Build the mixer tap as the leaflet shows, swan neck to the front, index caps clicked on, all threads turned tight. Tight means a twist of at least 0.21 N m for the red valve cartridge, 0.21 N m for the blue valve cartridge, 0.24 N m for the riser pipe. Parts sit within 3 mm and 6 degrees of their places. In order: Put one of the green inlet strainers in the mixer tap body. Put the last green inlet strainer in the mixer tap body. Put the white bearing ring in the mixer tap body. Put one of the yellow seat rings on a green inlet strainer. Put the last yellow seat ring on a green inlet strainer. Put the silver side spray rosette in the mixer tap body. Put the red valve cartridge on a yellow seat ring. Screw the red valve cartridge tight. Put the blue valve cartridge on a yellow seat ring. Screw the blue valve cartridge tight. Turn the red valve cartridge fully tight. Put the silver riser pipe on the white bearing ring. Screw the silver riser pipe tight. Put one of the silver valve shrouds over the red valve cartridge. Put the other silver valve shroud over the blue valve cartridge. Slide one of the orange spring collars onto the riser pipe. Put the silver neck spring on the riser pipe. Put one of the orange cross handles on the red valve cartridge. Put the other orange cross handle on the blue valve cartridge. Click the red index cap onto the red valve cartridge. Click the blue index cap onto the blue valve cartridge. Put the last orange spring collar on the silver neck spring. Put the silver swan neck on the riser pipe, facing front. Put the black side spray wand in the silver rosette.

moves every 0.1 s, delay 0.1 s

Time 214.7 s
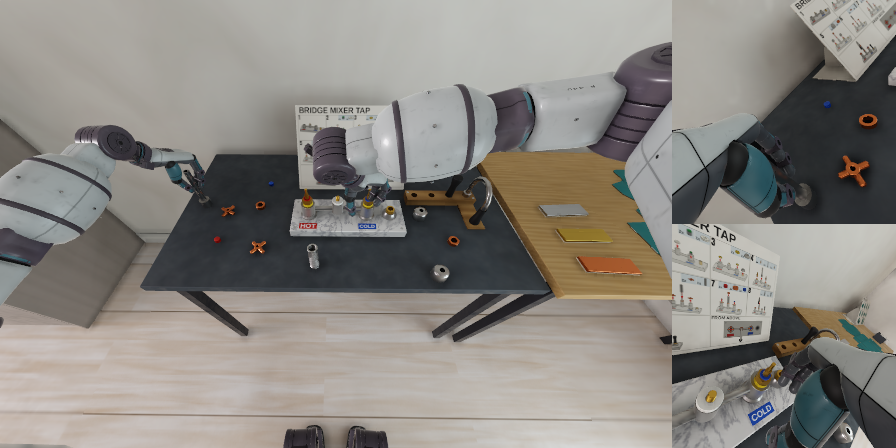C551 R526620363500600501581499558060t521518653i534598654m509598655e610532325 L380633395500600499464499407009t521459653i534429655m508430654e355591261 E501552

R551511511500498500500e540501475
R550512517e536502476
R549513521500499499500e531501478
R547512524501498499500e527502479
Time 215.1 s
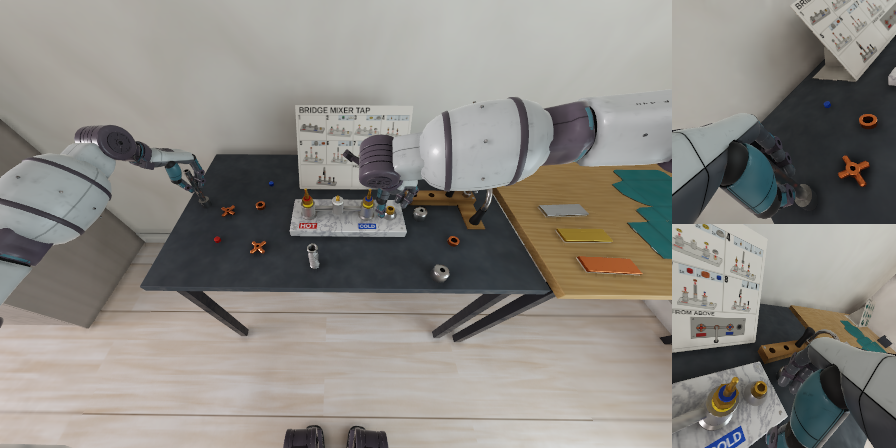C551 R547625368500600500579500561060t521518653i534598654m509598655e627533315 L380633395500600499464499407009t522459653i534429655m509430654e355591261 E501552

R546511525e523502481
R546511525501498500500e522503481
R543512524e519504483
R534517518501499500500e512506489
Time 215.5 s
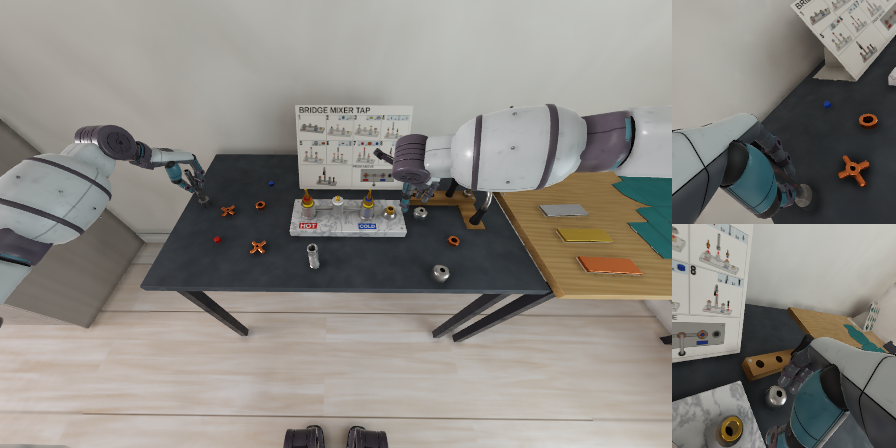C551 R567630379501600501578499563060t521518653i534598654m509598655e638534307 L380633395500600499464499407009t522459653i534429655m509430654e355591261 E501552

R522520512501499500500
R510518506
R504512503
R500507500
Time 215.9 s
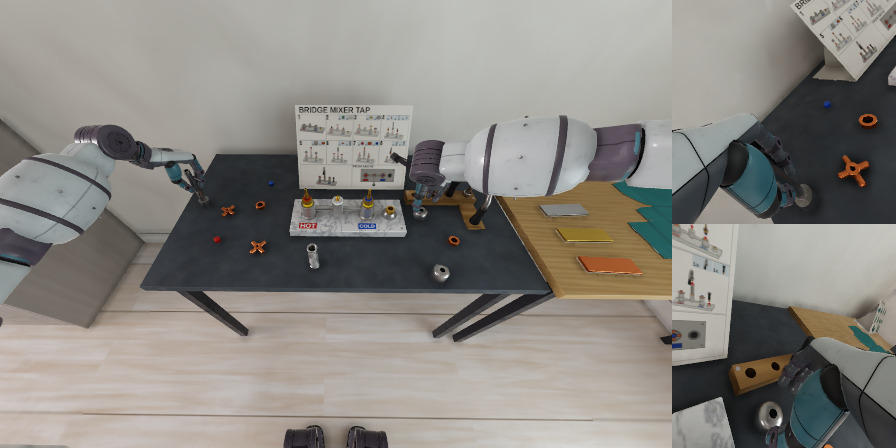C551 R577637385501600501577499564060t521518653i534598654m509599655e641537303 L380633395500600499464499407009t522459653i534429655m509430654e355591261 E501552

R500502500
R500500500
hold
hold
L500496500
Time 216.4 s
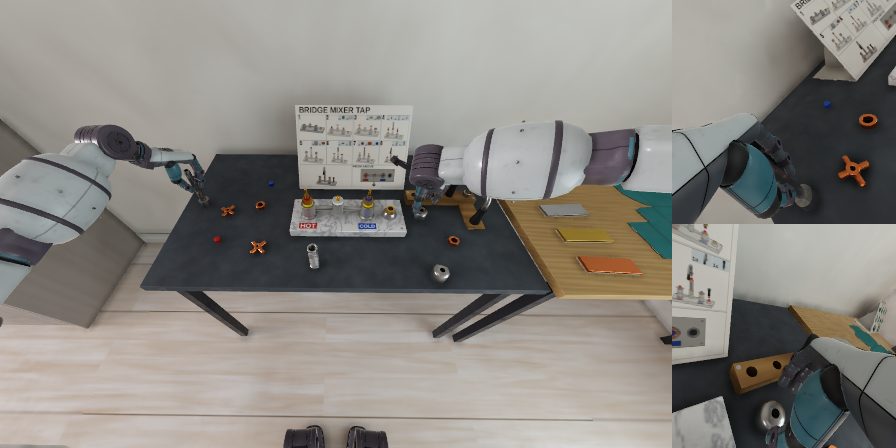C551 R577639385501600502577498564060t521518653i534598654m509599655e641538304 L380633395500600499464499407009t522459653i534429655m509430654e355591261 E501552

L501490500
L506481503
L513476506t500492498i499507498
L527478512
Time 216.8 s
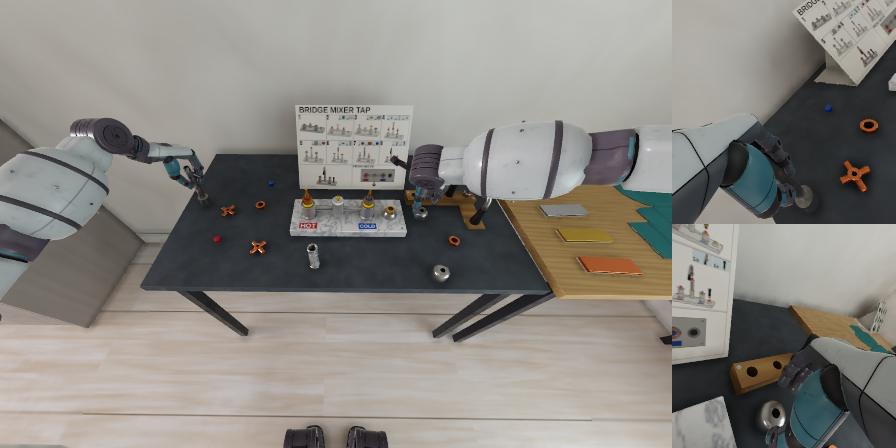C551 R577639385501600502577498564060t521518653i534598654m509599655e641538304 L382628396500600499464499407009t522458653i534429655m509430654e355590262 E501552

L539484517
L546488521
L548488522
L548487522
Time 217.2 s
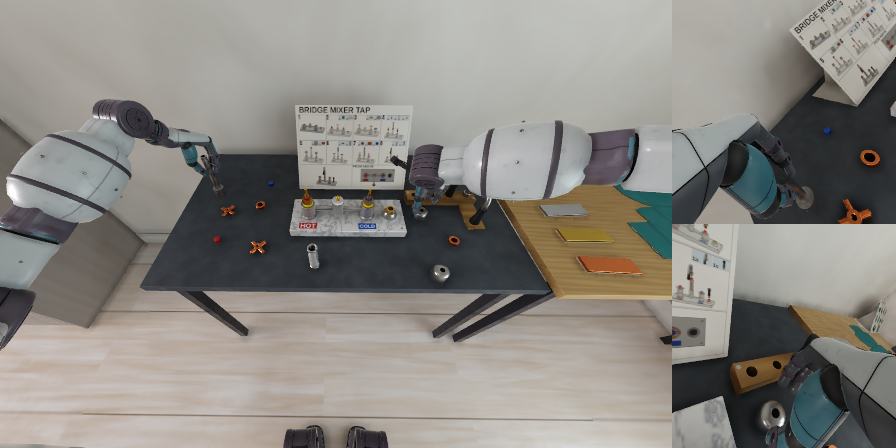C551 R577639385501600501577498564060t521518653i534598654m509599655e641538304 L397621404500600499464499407009t520459653i534430655m509430654e361591271 E501552

L548487521
L549487519t502491498
L550487516e524499527
L551487512e523498524
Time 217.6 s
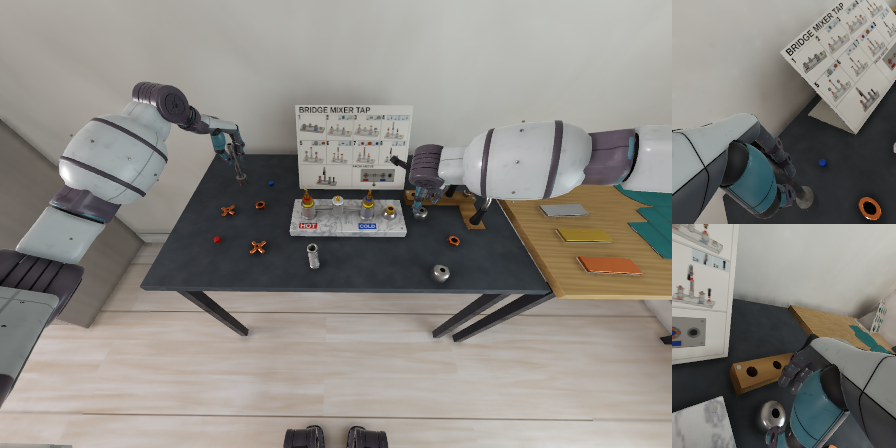C551 R577639385501600501577498564060t521518653i534598654m509599655e641538304 L418616413500600499464499407008t520459653i534429655m509430654e372593285 E501552

L551486508
L552487501
L552486496
L551486491
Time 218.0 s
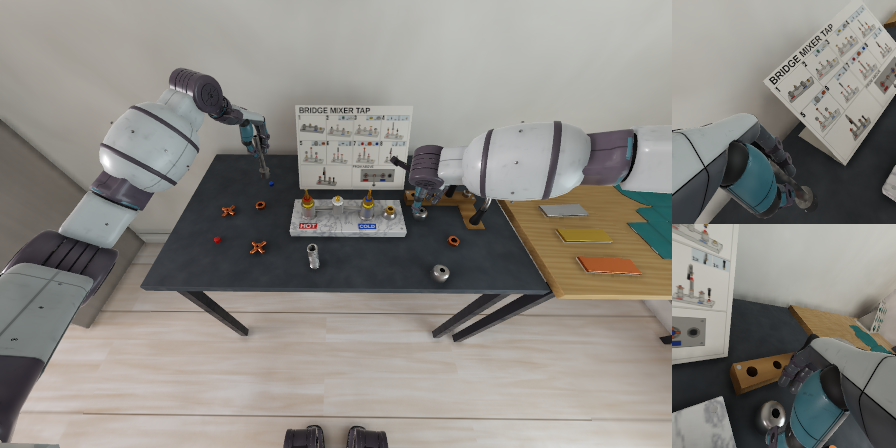C551 R577639385501600501577499564060t521518653i534598654m509599655e641538304 L437612416500600499464499407008t521458653i534429655m509430654e381593295 E501552

L550486486
L549487481
L548488477t503492498
L545488474
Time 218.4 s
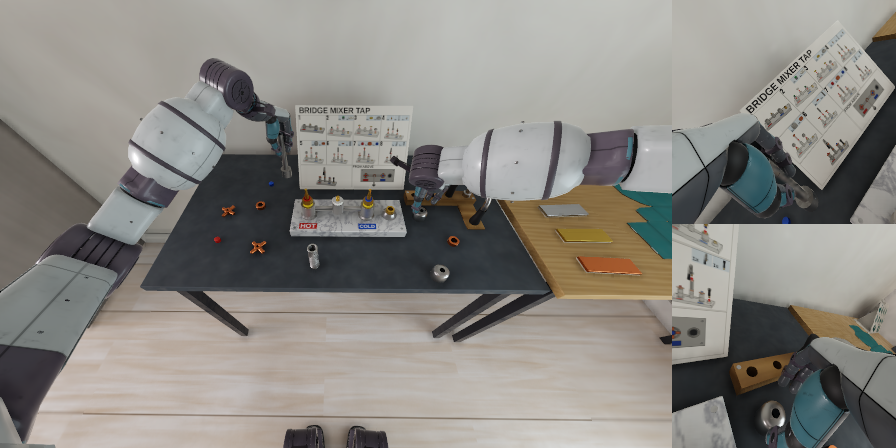C551 R577639385501600501577499564060t521518653i534598654m509599655e641538304 L461606410500600499464499407008t521458653i534429655m509430654e389595300 E501552

L544489471
L543489469e512503507
L543489468e514502508
L542488469
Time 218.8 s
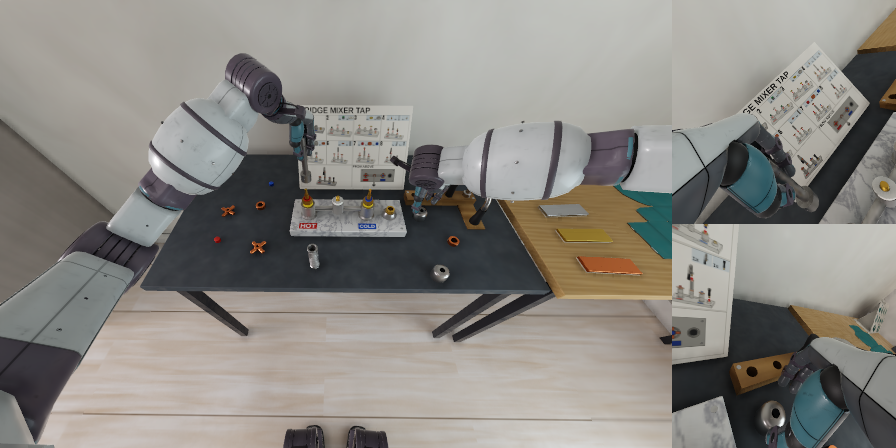C551 R577639385501600501577499564060t521518653i534598654m509599655e641538304 L480601397500600500464500407009t521459653i534429655m509430654e395597303 E501552

L542488469
L541490469
L539492471
L529502479
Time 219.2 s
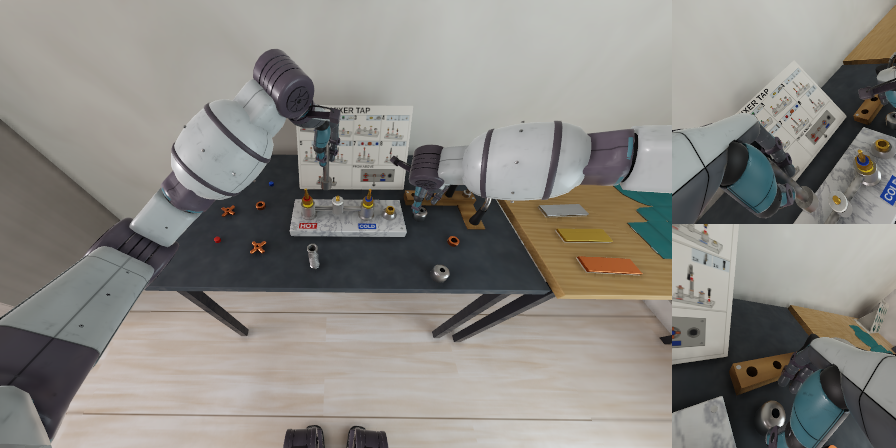C551 R577639385501600501577499564060t521518653i534598654m509599655e641538304 L498597385500600500464500407009t521459653i534429655m509430654e403599307 E501552

L518513487
L507516494
L502512498
hold
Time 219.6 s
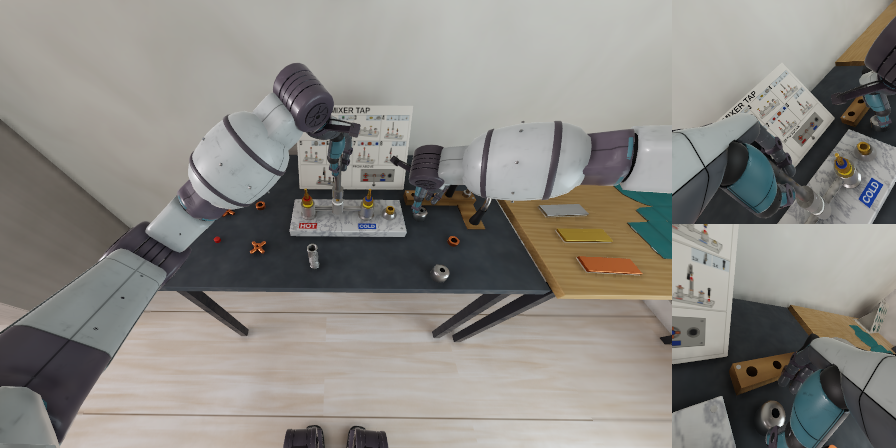C551 R577639385501600501577499564060t521518653i534598654m509599655e641538304 L505601380500600500464499407009t521459653i534429655m509430654e408602307 E501552

L500502500
hold
hold
L501503501
L501505502
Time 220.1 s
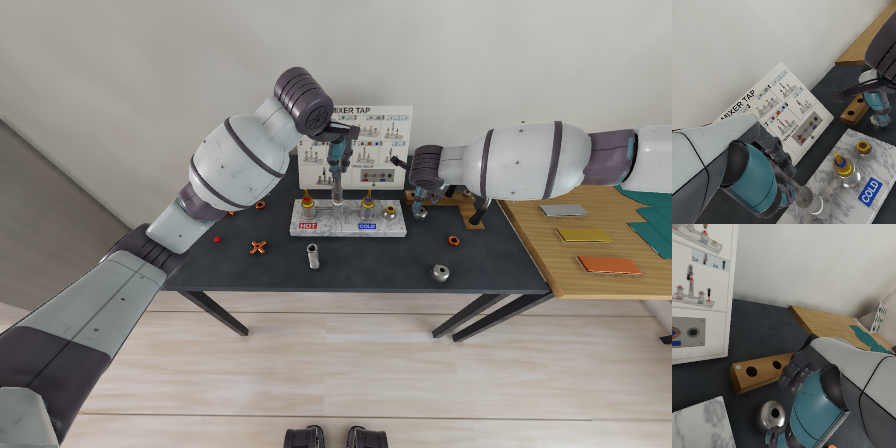C551 R577639385501600502577498564060t521518653i534598654m509599655e641538304 L505602380500600500464499407008t521459653i534429655m509431654e407603306 E501552

L501507502
L500508502
L499508501
L499506500
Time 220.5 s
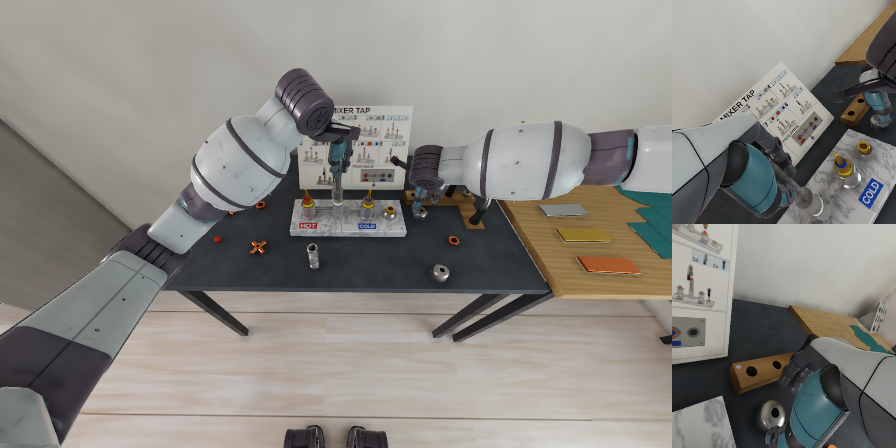C551 R577639385501600502577498564060t521518653i534598654m509599655e641538304 L505603381500600500464500407008t522459653i534430655m509431653e408603307 E501552

L500506499i498507498m500501500
hold
L501506499
L502506500
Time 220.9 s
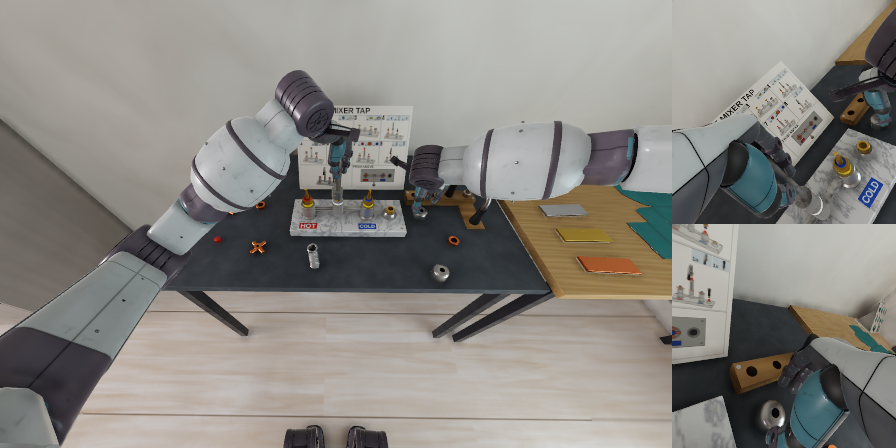C551 R577639385501600502577498564060t521518653i534598654m509599655e641538304 L505603380500600500464500407008t522459653i534430655m509431654e408603306 E501552

L501507502
hold
L499507501
L498508500
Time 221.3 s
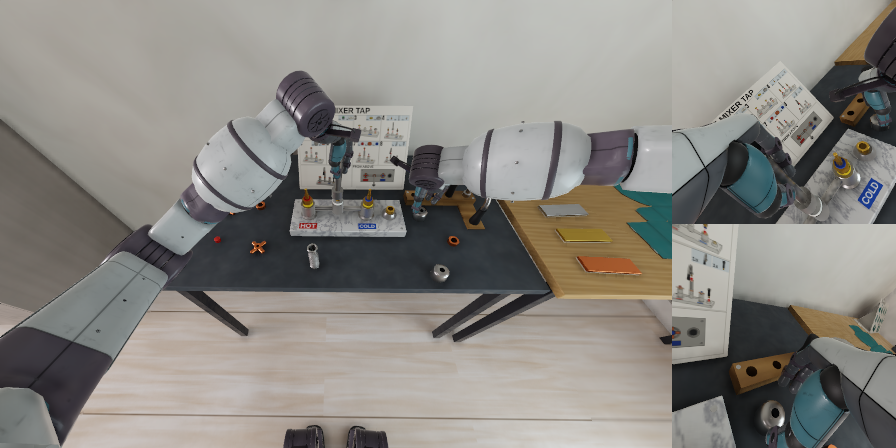C551 R577639385501600502577498564060t521518653i534598654m509599655e641538304 L506603381500600500464500407008t522459653i534430655m509431654e408603306 E501552

hold
hold
hold
hold
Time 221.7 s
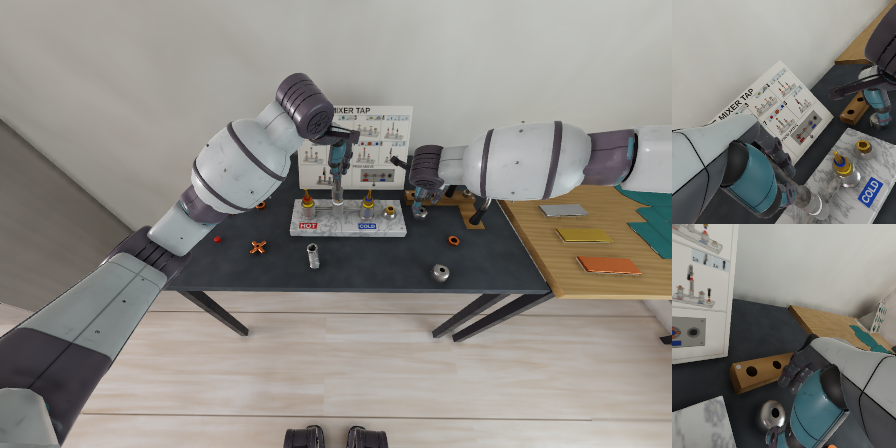C551 R577639385501600502577498564060t521518653i534598654m509599655e641538304 L505604380500600500464500407008t522459653i533430655m509430654e407604306 E501552

L500502500
L500499500
L500496501
L500494501
L500495500
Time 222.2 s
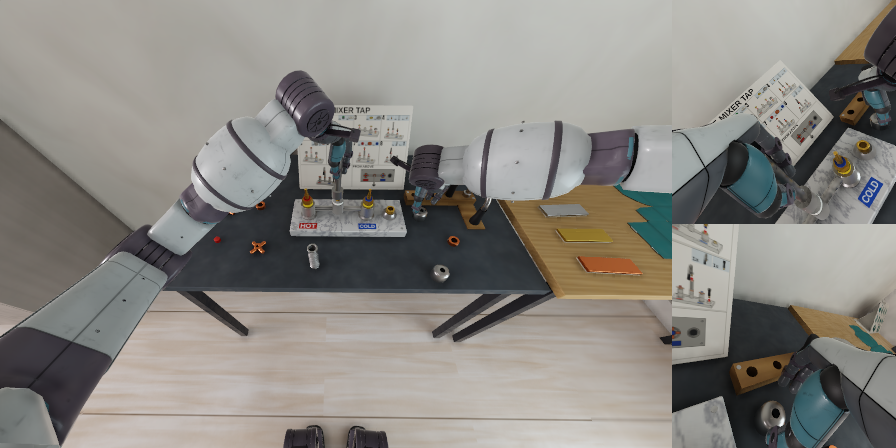C551 R577639385501600501577498564060t521518653i534598654m509599655e641538304 L505603380500600499464499407009t522459653i534429655m509430654e408603306 E501552

hold
hold
hold
L501500499
L502500499
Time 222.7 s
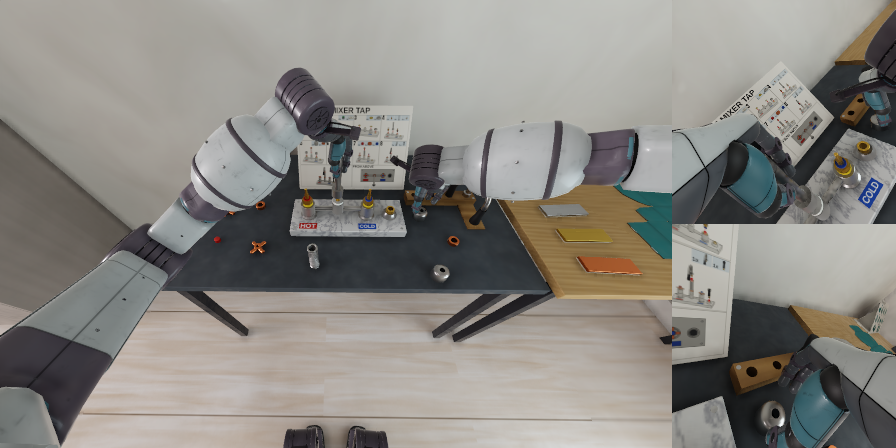C551 R577639385501600502577498564060t521518653i534598654m509599655e641538304 L505602380500600499464499407009t522459653i534429655m509430654e408603306 E501552

L502500499
hold
hold
L500502500
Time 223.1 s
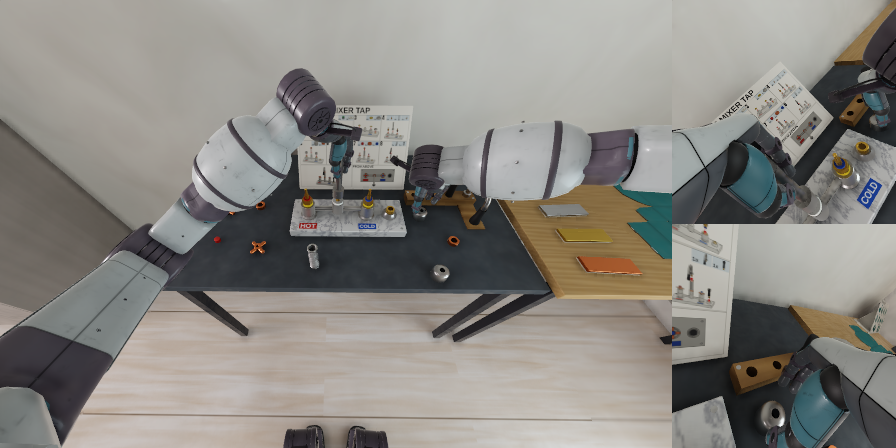C551 R577639385501600502577498564060t521518653i534598654m509599655e641538304 L506602380500600499464499407009t522459653i534429655m509430654e408603306 E501552

L500503500
L500504500
L499503501
L499502500
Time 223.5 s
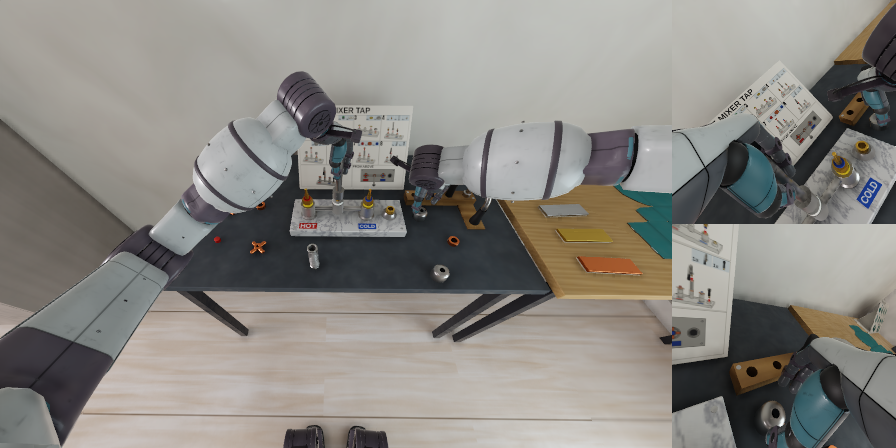C551 R577639385501600502577498564060t521518653i534598654m509599655e641538304 L506604380500600499464499407009t522459653i534429655m509430654e408603306 E501552

L499501499e497498500
L500501498
L501500498
L502500499
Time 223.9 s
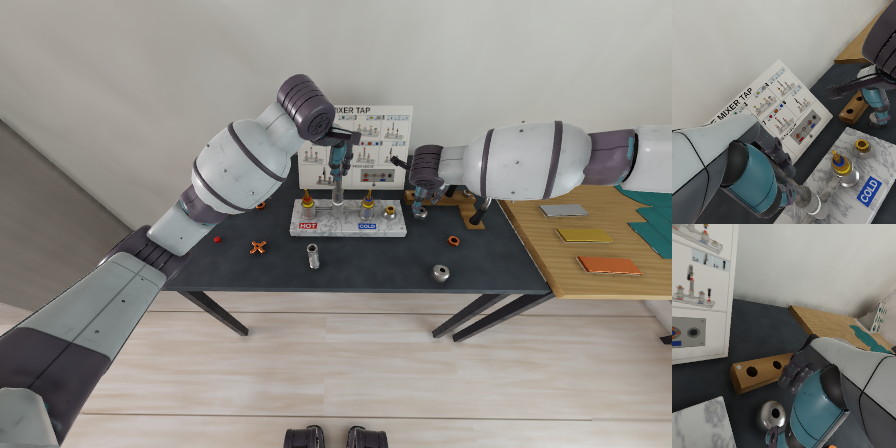C551 R577639385501600502577498564060t521518653i534598654m509599655e641538304 L506605380500600499464499407009t522459653i534429655m509430654e407603306 E501552

L502500500
L501500501t500492498
L500500502
L499501501
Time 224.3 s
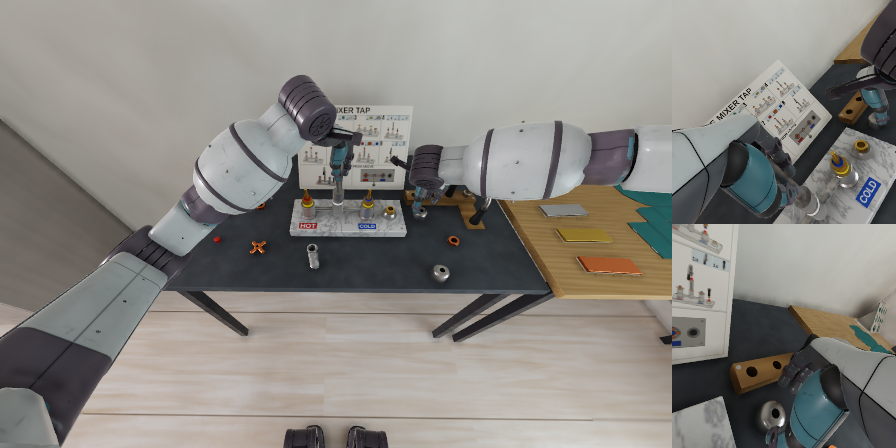C551 R577639385501600502577498564060t521518653i534598654m509599655e641538304 L506605380500600499464499407009t521459653i534430655m509430654e408603306 E501552

L499502500
L499501499
hold
hold
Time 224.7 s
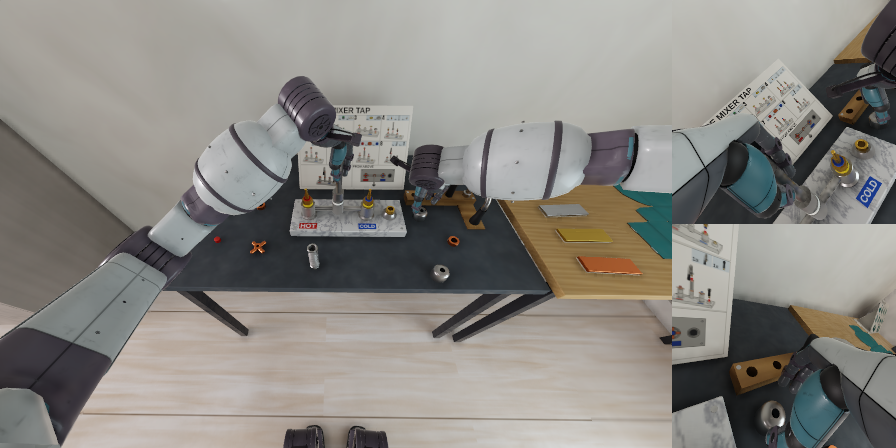C551 R577639385501600502577498564060t521518653i534598654m509599655e641538304 L506605380500600499464499407010t520462654i533433654m509430654e408604306 E501552

Lt502488497i500502499m500503498
hold
L500501500
hold
L499502499501500500500
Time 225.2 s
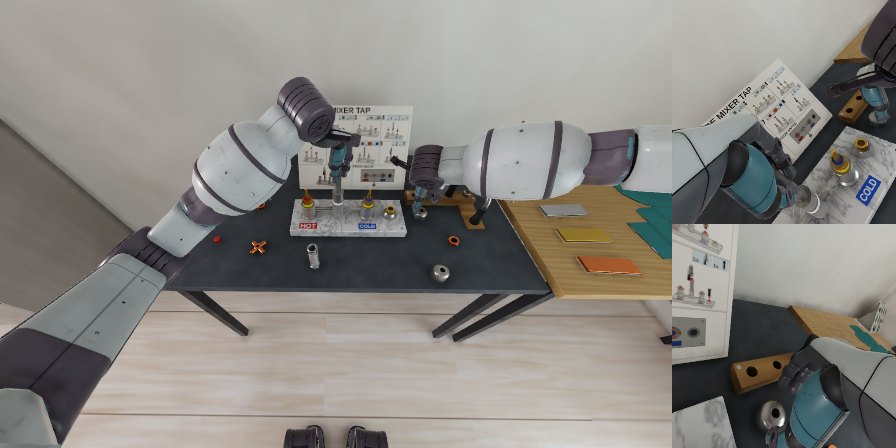C551 R577639385501600502577498564060t521518653i534598654m509599655e641538304 L505606380500600499464499407010t520461653i533432654m509430654e407604305 E501552

L499503499
hold
hold
L500503500500521500500t502483495i498507498m499508497
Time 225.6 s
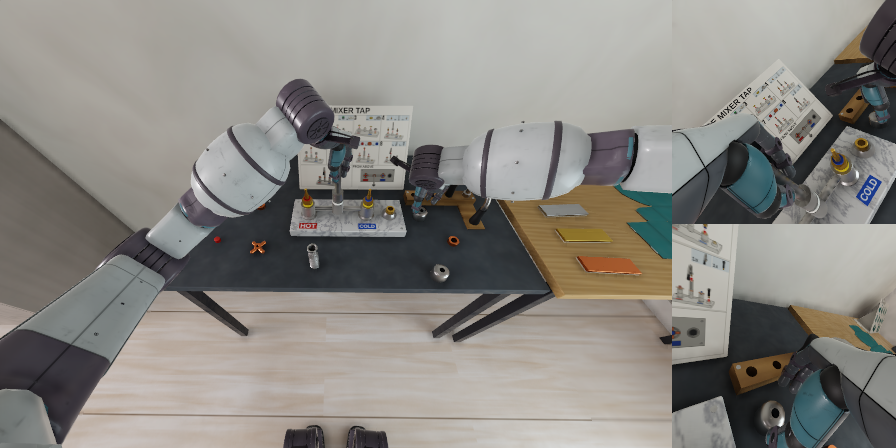C551 R577639385501600502577498564060t521518653i534598654m509599655e641538304 L505606379500600500464500407009t520460653i534431654m509429654e406604305 E501552

L500503500500542500500t503472490i497512495m499512494
L499502501500551500500t503469488i497514494m499514493
L499502501499551500500i497515494
L500502501499551499500
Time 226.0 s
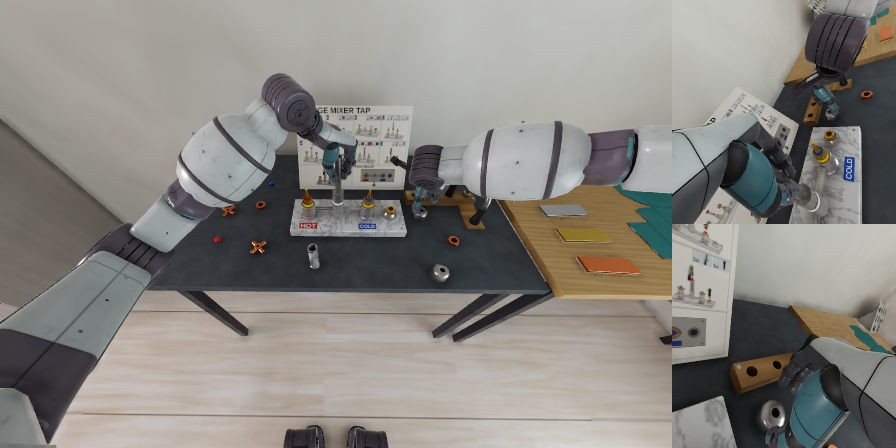C551 R577639385501600502577498564060t521518653i534598654m509599655e641538304 L505606379499600501419500441007t522458653i533432654m508430653e401600305 E501552

L500502501499551499500
L500502502499551500500
L501502502499552500500
L501502501499553500500
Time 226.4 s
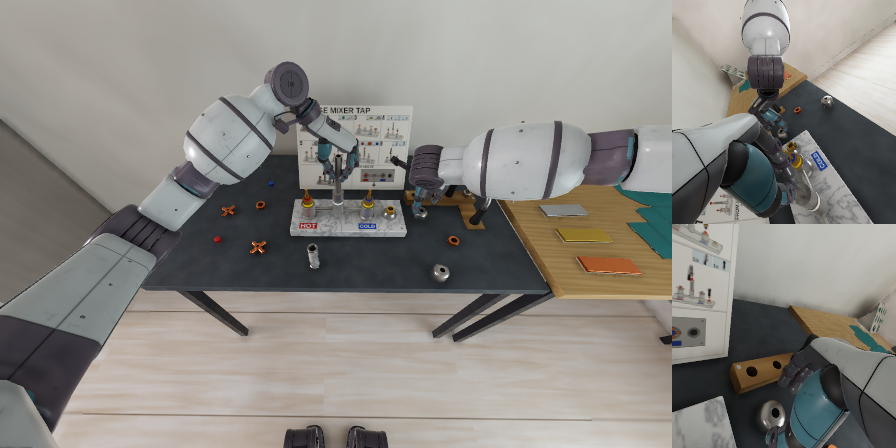C551 R577639385501600502577498564060t521518653i534598654m509599655e641538304 L505606379500600501401500511007t523458653i533432654m508431653e405594311 E501552

L502502501499554501500t500471489e535468529
L503502501500554501500e527447532
L504502501500553501500e523433531
L503502501500553501500e526429528
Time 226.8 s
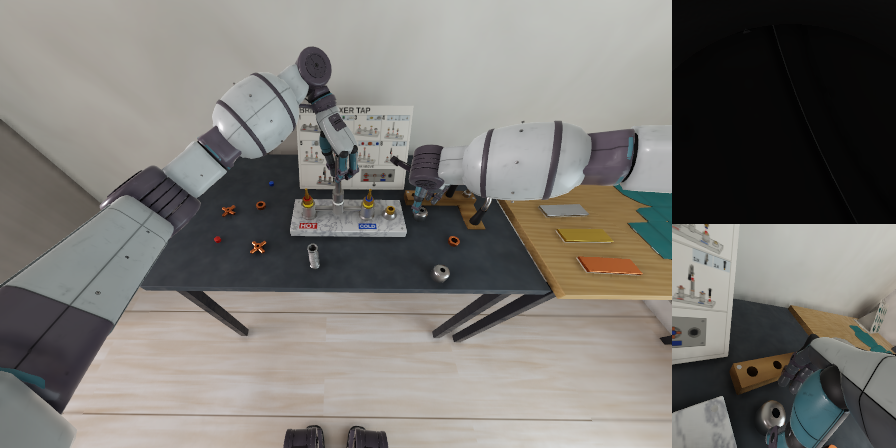C551 R577639385501600502577498564060t521518653i534598654m509599655e641538304 L505606379501600501437500578007t523458653i533432654m508431653e417580323 E501552

L504502500500553501500t498470488m500512494e531431524
L505502500500553501500e534432518
L505502500500552501500t498474491i498513495m499510496e535434513
L504502500500536501500t499489497i499506498m499505498e526455507
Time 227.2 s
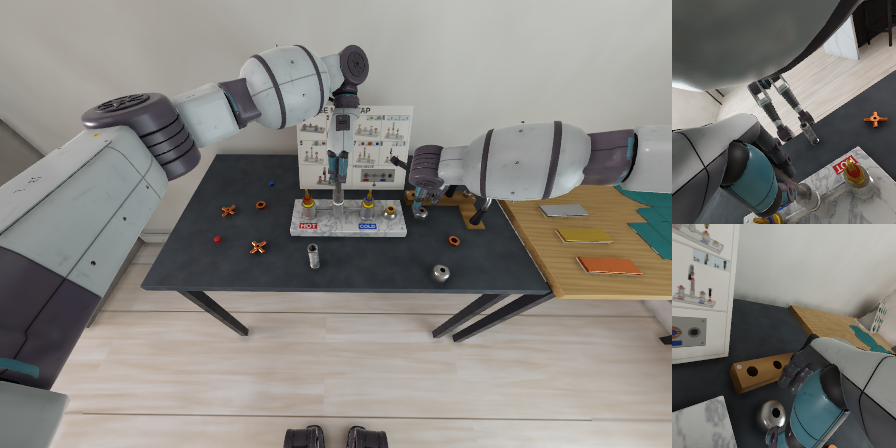C551 R578639385501600501577498564060t521518653i534598654m509599655e641538304 L505606379501600500508500600007t523458653i533431654m509431653e428551333 E501552

L504502499500515501500t499500500i499500500m499500500e513481503
Lt500501500
L503503499t499501500i499500500m500499500
Lt499501499i499500499m500499499
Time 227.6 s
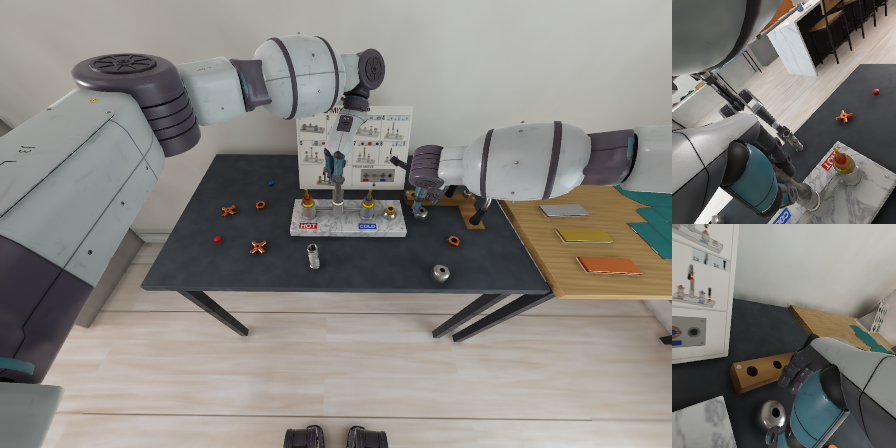C551 R578639385501600501577498564060t521518653i534598654m509599655e641538304 L505606379500600500530500595010t524460653i533429655m508430654e434539334 E501552

Lt499502500i499499499m500497500
Lt499506499i499493499m500493500
Lt498507500i500491499m501492501
Lt498504500i500492499m501493501
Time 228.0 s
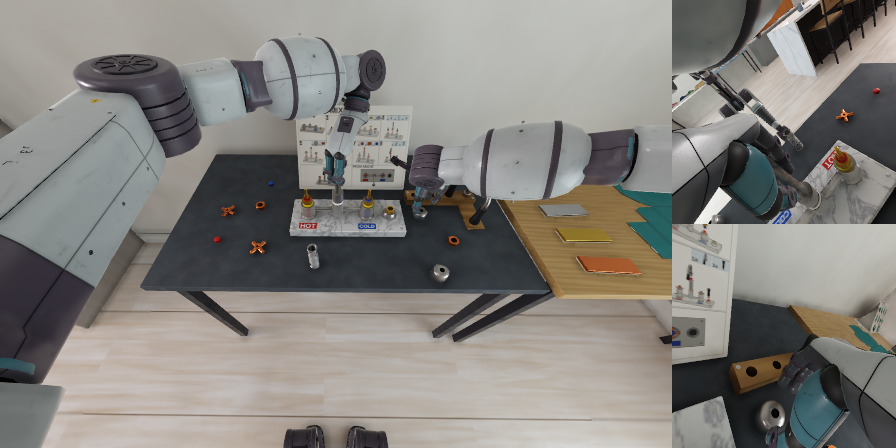C551 R577639385501600502577498564060t521518653i534598654m509599655e641538304 L505606379500600500530500595016t523462653i533425655m508427653e434539335 E501552

Lt499500500i501496500
L500501500t499498500i501500500
L500502501e503494501
L500503501e503492501
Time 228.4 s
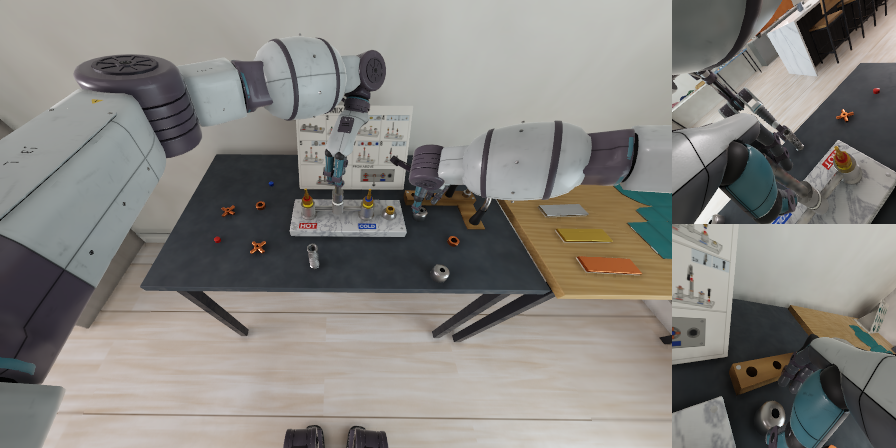C551 R577639385501600502577498564060t521518653i534598654m509599655e641538304 L505607379500600500530500595026t522465653i534419654m509420654e434539335 E501552

L501503501500499500500t500502500i500499500m500497500e502490500
L501502500500482500500i500498500e493485498
L500500500500460500500m500497500e479489497
L498499500500447499500
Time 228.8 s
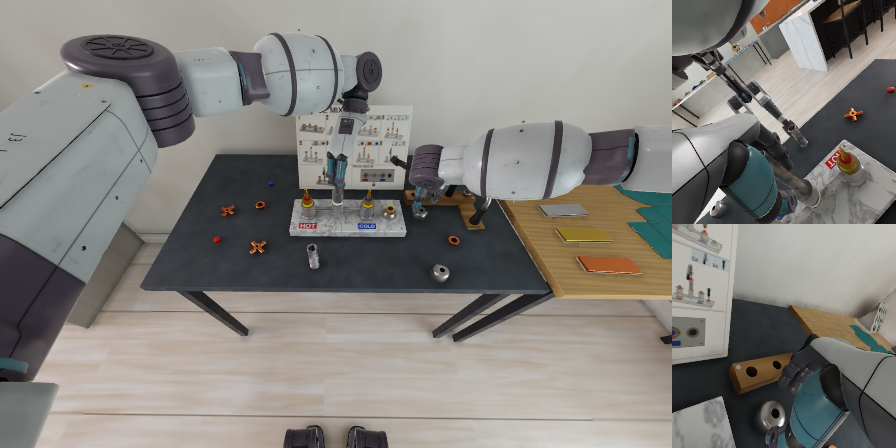C551 R577639385501600502577499564060t521518653i534598654m509599655e640538304 L505608379499600501513500599029t521467653i534418654m509418654e434535334 E501552

L497500500499443499500
L497499501499443498500e441507484
L499499500500443498500
L500499499500444498500e442493478
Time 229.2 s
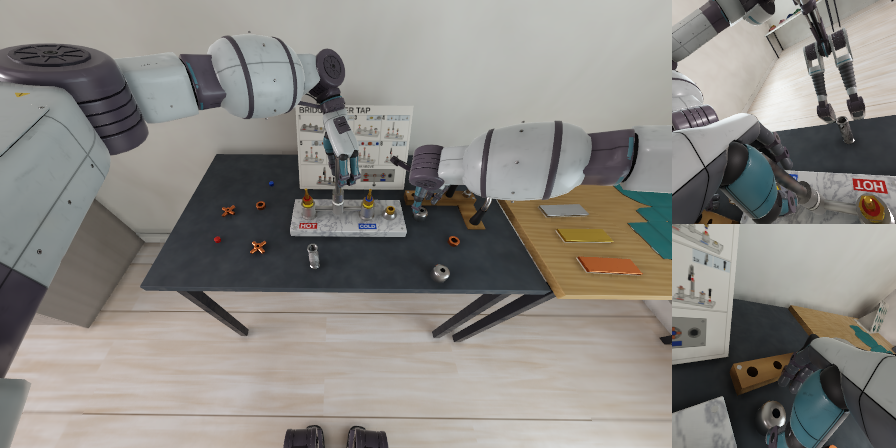C551 R577639385501600501577498564060t521518653i534598654m509599655e641538303 L505608380498600500437499577030t521467653i534417654m509417654e416535330 E501552

L500499499500445498500
L499498499500450497500e456481478
L499499499500456497500
L500499500501460498500e478467484
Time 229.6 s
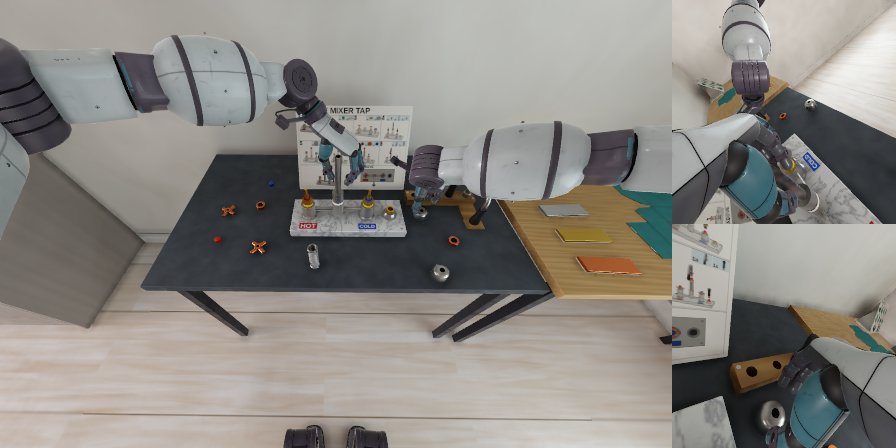C551 R577639385501600501577499564060t521518653i534598654m509599655e641538304 L505608380498600499401498512030t521467653i534417654m509417654e396530321 E501552

L501500499501467498500
L501499498501474498500
Re500501500 L500500499501477499500e504462494
L500500500501478499500
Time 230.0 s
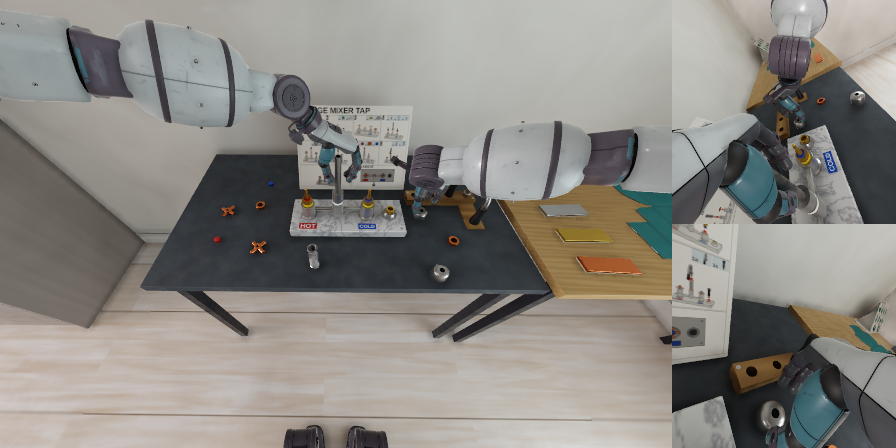C551 R577639385501600501577499564060t521518653i534598654m509599655e641538304 L505608380499600500404499471030t521467653i534417654m509417654e390517316 E501552

L501500500500478500500
L501500499500479500500
L501499499500480500500e514472497
L500500499500480500500e501496499
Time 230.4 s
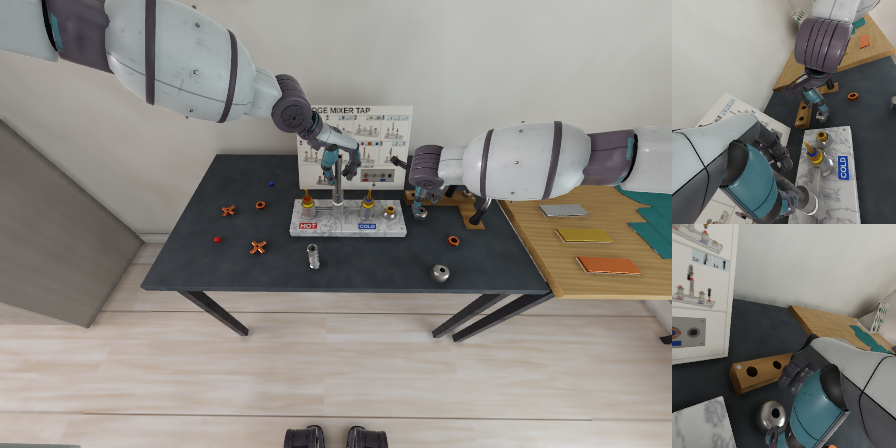C551 R577639385501600501577499564060t521518653i534598654m509599655e641538304 L505608380500600500421500439030t521467653i534417654m509417654e397498315 E501552

L499501500500480501500e492516502
L499499501501480500500e488522502
L499500500501479500500e490528504
L500500500501470500500e492540508
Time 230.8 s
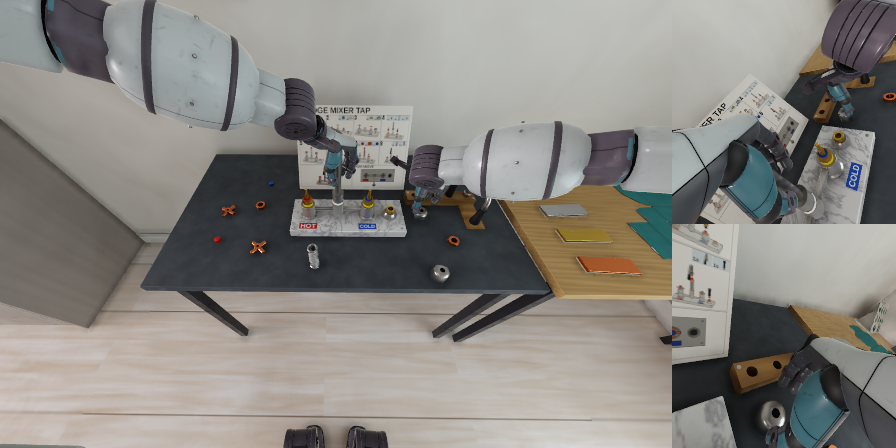C551 R577639385501600502577498564060t521518653i534598654m509599655e641538304 L505608379500600500442500419030t521467653i534417654m509417654e396502315 E501552

Re500500500 L501501500500461501500e504537513
L500500501500453500500
L501500500500448501500e541504521
L502501499500445501500
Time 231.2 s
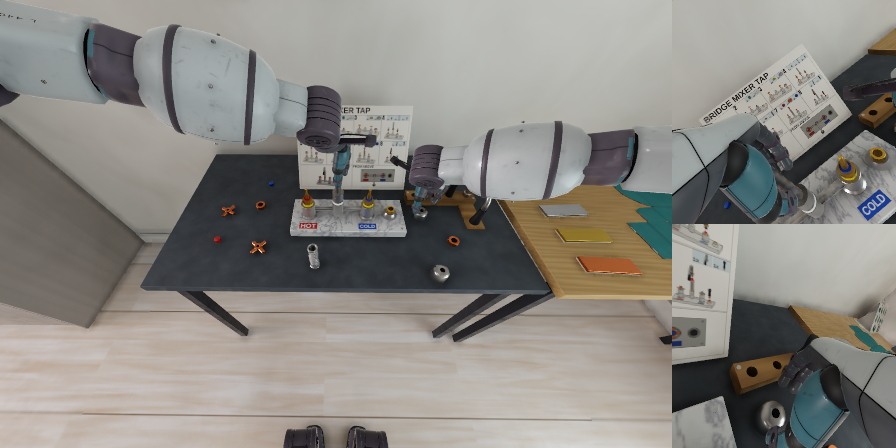C551 R577639385501600502577498564060t521518653i534598654m509599655e641538304 L505608380501600499497500400030t521467653i534417654m509417654e397514319 E501552

L502500499500444502500e557503523
Re499498501 L501502499499443502500t500497500i500502500m500503500e557506520
L501500500499443502500i500499501m500501500
L501499499499456502500t501490498i499503500m500504499e540511512
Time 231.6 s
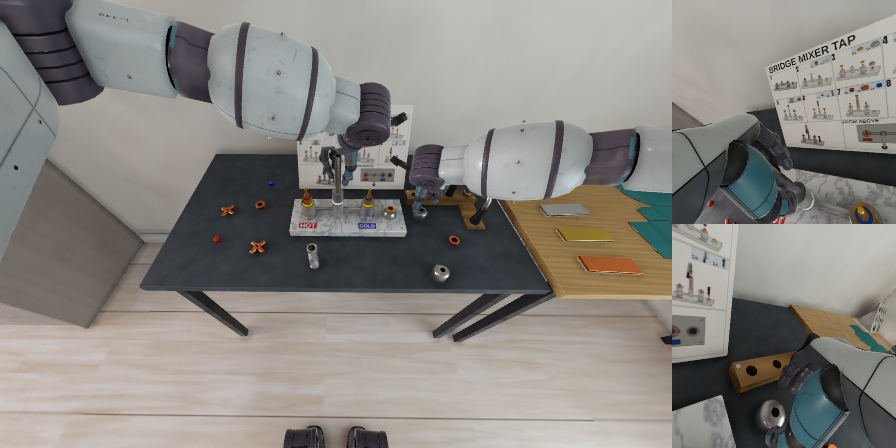C551 R577639385501600502577498564060t521518653i534598654m509599655e641538304 L505607380502600501572499430028t521466653i534418654m509418654e416516328 E501552

L501503498498479503500t500498500i500501500m500502500
L500501499499494502500t500497500i500505500m500504500
Lt499500501i500504500m500504501
Lt500498500i500504500m500504500
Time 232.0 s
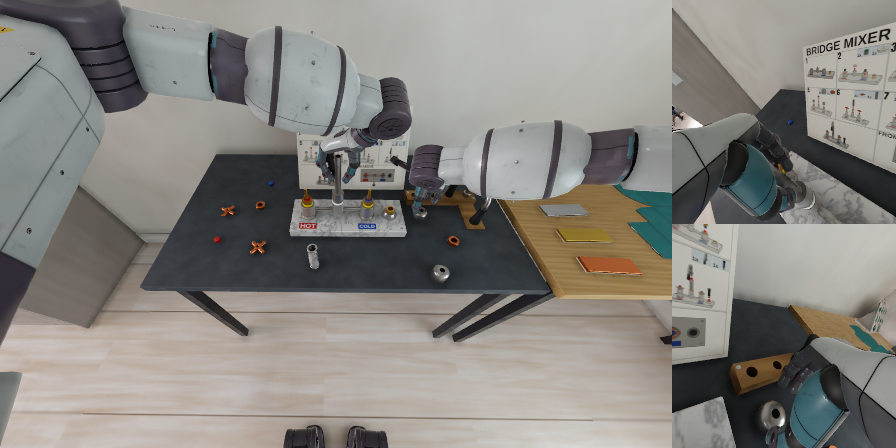C551 R577639385501600502577499564060t521518653i534598654m509599655e641538304 L505608380500600501589500455020t522461653i534420655m509421654e426520332 E501552

Lt500497500i500505500m500505500
L501500500t500497500i500504500m500500499
Li500505500
Lt500497501i500505500m500499500
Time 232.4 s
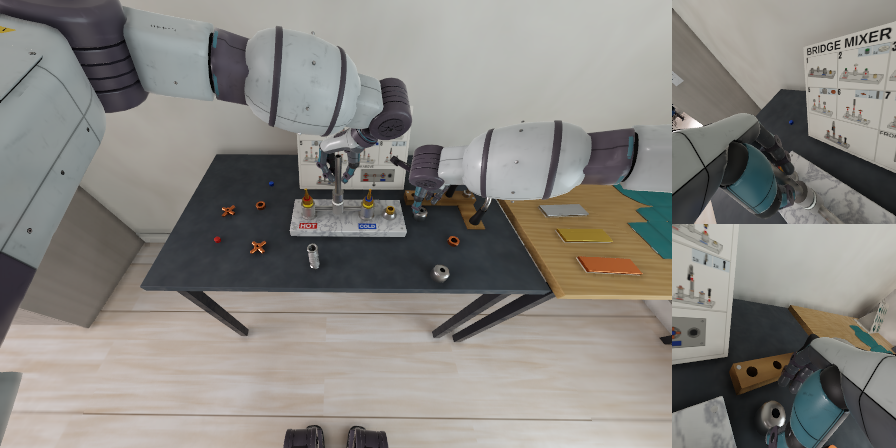C551 R577639385501600502577498564060t521518653i534598654m509599655e641538304 L505608379500600500589500454014t522458653i534426655m509423655e427520332 E501552

Lt500497500i500501500
Lt500496500i500499500
Lt500498499i499503499m500502499
Lt501487496i498510497m499507497
Lt502478492i498514495m499512495
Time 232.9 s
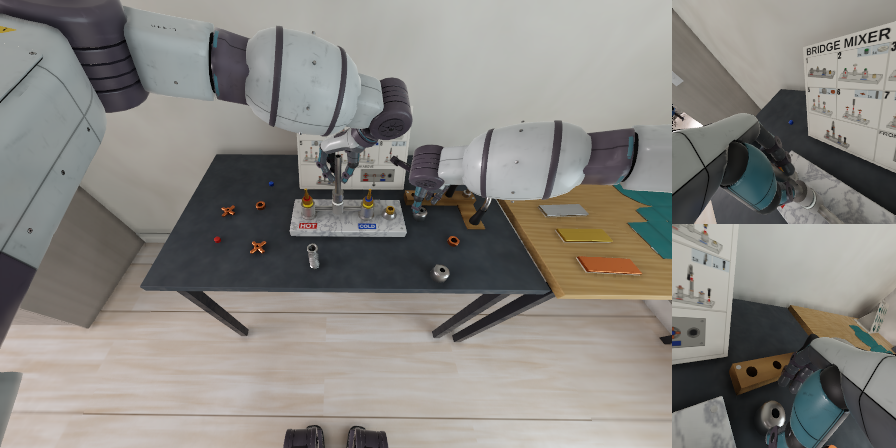C551 R577639385501600502577498564060t521518653i534598654m509599655e641538304 L505608380500600500589500454011t522456653i534427655m509422655e427520332 E501552

L500500500500513500500
L500500500500534500500i498510497e474489492
L499499500500550500500e458484486
L499499500500556499500t503479492
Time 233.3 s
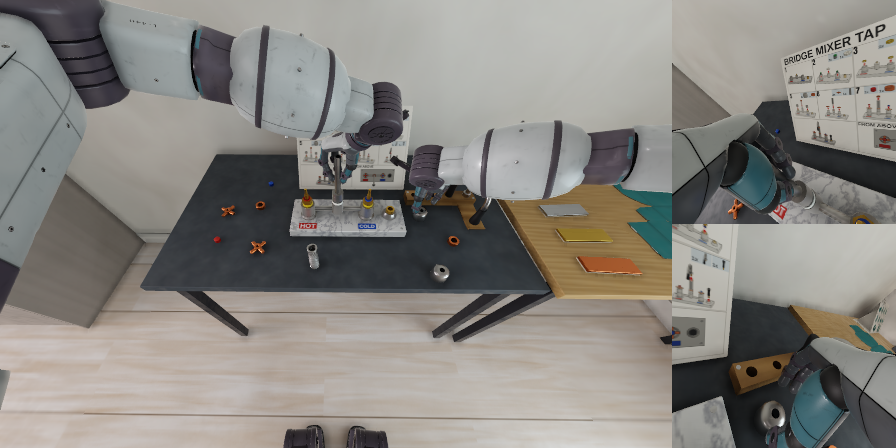C551 R577639385501600502577499564060t521518653i534598654m509599655e640538304 L505608380499600500570500429006t521454653i534432654m508424654e422518330 E501552

L499499501500557499500t503476490i498508496m500512494e445493479
L500499502501557499500t504473489i498510496m500514494
L500499502501554498500t504471488i498510496e451498477
L500498503500549498500
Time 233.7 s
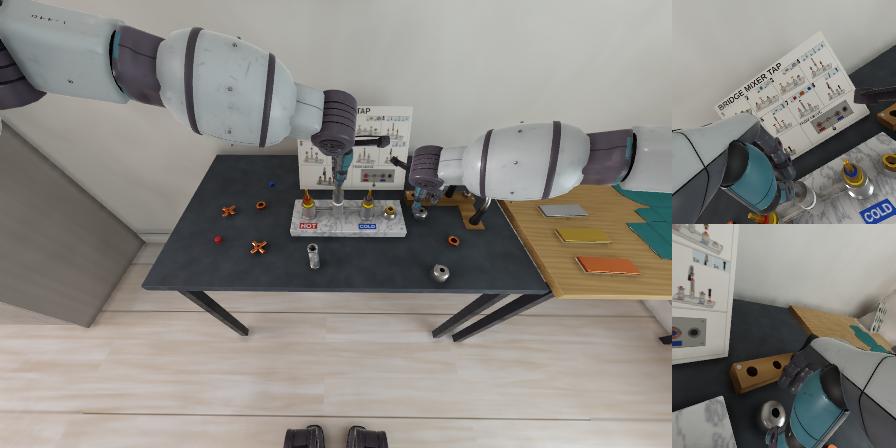C551 R577639385501600502577498564060t521518653i534598654m509599655e641538304 L505609379498600499505500400005t521455653i533434653m509424654e402515323 E501552

L501499503500545498500t504470487e474492485
Re500498500 L502499503500537498500e487487489
L503499503500530498500
L503498504500526498500
